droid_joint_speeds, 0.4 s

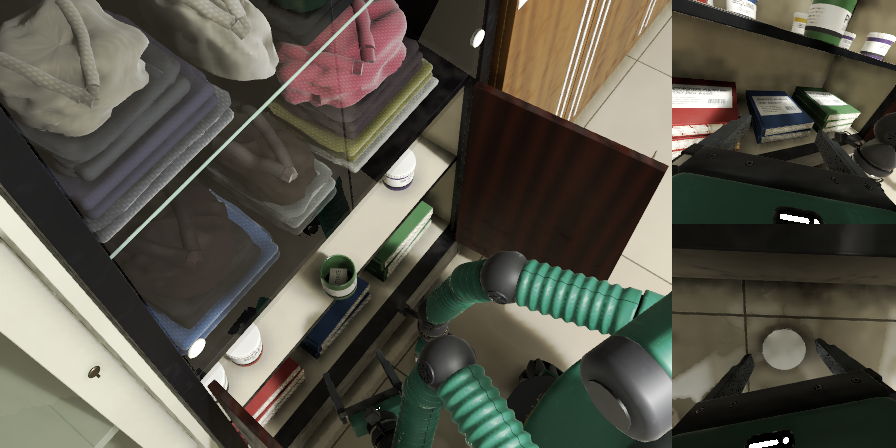R joints -11 92 1 70 -2 18 -2, 489 -110 41, 0 0 -100, 26 -97 0, 104. L joints -26 83 -22 115 -11 -93 -161, 555 85 275, 84 -45 -31, -47 -88 0, 110. Torso joints 136. Base. Camera 156 454 1858, 36 -34 -87, -78 -62 -8

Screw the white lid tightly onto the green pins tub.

[0.00, 0.20, 0.00, -0.24, 0.00, 0.06, 0.00, 0.13, 0.00, 0.00, 0.00, 0.00, 0.00, 0.00, 0.00, 0.00, 0.000, 0.000, 0.000, 0.000]
